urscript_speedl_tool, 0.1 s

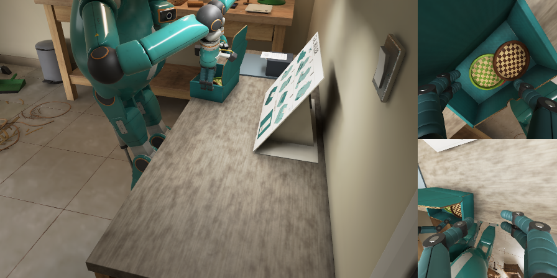R 16 437 984, 4 92 38, -23 38 -90, 47, tips 0 -33 145, 12 31 146, -12 32 147. L 44 506 1223, 6 100 -2, -91 5 -42, 94, tips 0 56 145, 12 -55 147, -12 -55 147. Base. Camera 1383, 1 57 82, 100 -2 0

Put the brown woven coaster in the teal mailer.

speedl(in_tool([0.000, 0.000, 0.000, 0.00, 0.00, 0.00]), a=5) # right
rq_move(160) # right
set_thumb([0.000, 0.000, 0.000]) # right
set_index([0.000, 0.000, 0.000]) # right
set_middle([0.000, 0.000, 0.000]) # right
speedl(in_tool([-0.021, 0.026, -0.122, 0.04, 0.05, 0.00]), a=5) # left
rq_move(118) # left
set_thumb([0.000, -0.025, 0.000]) # left
set_index([0.000, 0.031, 0.000]) # left
set_middle([0.000, 0.030, 0.000]) # left
set_base([0.000, 0.000, 0.00])
